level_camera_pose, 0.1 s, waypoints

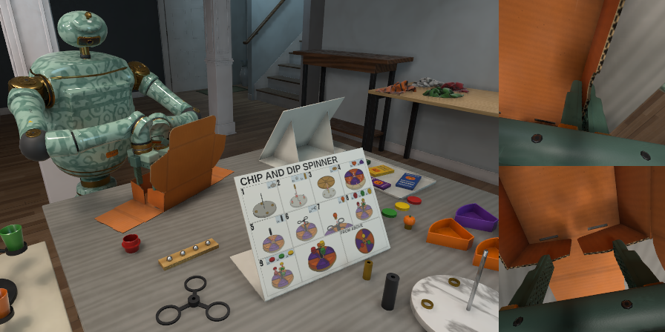R -357 525 1093, 2 100 -1, 82 -2 -57, 73. L -346 576 1274, 0 100 0, -84 0 55, 3. Base. Camera 617, 0 39 92, 100 1 0
R411631523502600499582498443073 L414644569500600500416500555003 B500500500

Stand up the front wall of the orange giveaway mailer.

R409633524500600500582500443072 L414646569500600501415499553000
